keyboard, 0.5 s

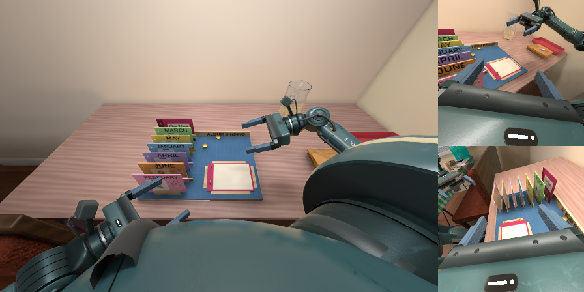R 95 335 362, -94 34 0, -1 0 100, 110. L -122 349 156, 68 20 70, 72 -1 -70, 110. Base. Head -27 46. Camera 1332, 0 72 69, 100 0 0

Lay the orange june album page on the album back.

R> a7 f6 w2 x40
